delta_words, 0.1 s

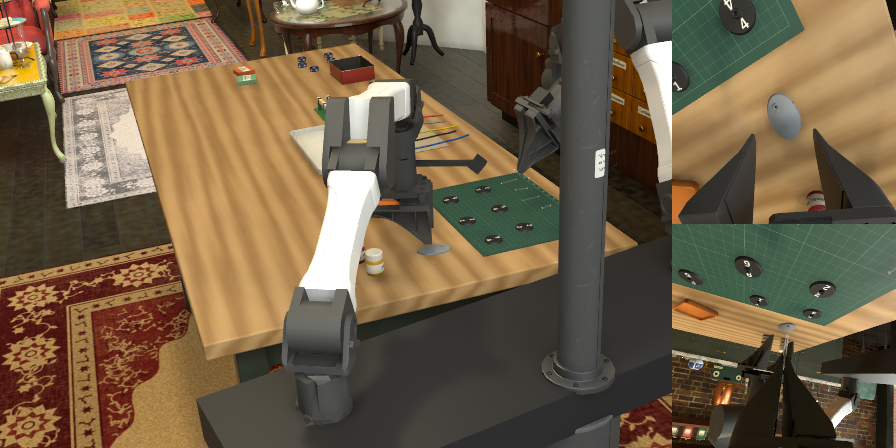R 277 621 1470, -73 60 -32, 47 11 -88, 2. L 97 685 1380, 0 100 3, -15 3 -99, 56. Camera 1526, -4 43 90, 100 9 0

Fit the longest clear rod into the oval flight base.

R right 0 close 2 L left 1 near 2 tipnear 1 close 1
